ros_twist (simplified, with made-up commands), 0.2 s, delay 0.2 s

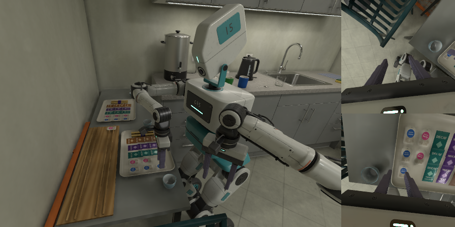R 359 50 59, 0 0 -100, -25 -97 0, 42. L 263 308 167, 0 0 -100, 51 -86 0, 70. Base. Camera 616 592 650, -42 -77 -48, -89 46 5

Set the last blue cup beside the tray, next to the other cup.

right_twist: {linear: {x: -0.020, y: 0.183, z: 0.003}, angular: {x: 0.02, y: 0.01, z: 0.00}}
right_gripper: {position: 0.080}
left_twist: {linear: {x: 0.000, y: 0.000, z: 0.000}, angular: {x: 0.00, y: 0.00, z: 0.00}}
left_gripper: {position: 0.070}
cmd_vel: {linear: {x: 0.000, y: 0.000}, angular: {z: 0.00}}
